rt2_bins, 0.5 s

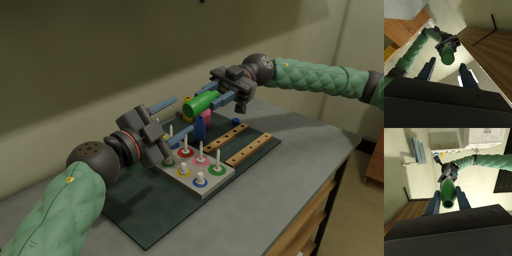R 641 17 296, 0 100 -7, -99 -1 -17, 36. L 640 110 292, 0 -100 8, 64 6 76, 58. Base. Camera 236 523 610, 57 -64 -51, -74 -67 1

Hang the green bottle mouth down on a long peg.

0 128 127 128 128 128 128 178 128 89 130 128 128 128 122 128 128 128
